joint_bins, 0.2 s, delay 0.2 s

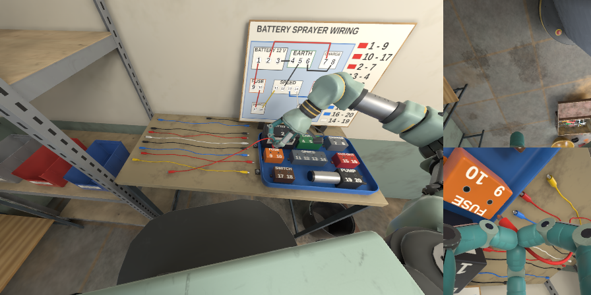R joints 76 68 -73 110 -98 91 103, 430 -271 110, -1 49 -87, 1 87 49, 2, tips 0 -8 131, 8 3 133, -9 4 132. L joints 166 79 -116 129 -121 165 -107, 220 382 326, 0 0 -100, 0 -100 0, 142, tips 0 82 147, 71 -41 147, -71 -41 147. Torso joints 350. Base. Head -10 50. Camera 99 -14 530, 63 -11 -77, -17 -99 0

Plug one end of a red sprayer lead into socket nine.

127 128 128 128 128 127 128 0 128 128 128 128 128 128 128 128 128 128 128 128 128 128 128 129 255 128 128 128 128 128 128 128 128 128 128 128 128 128 128 128
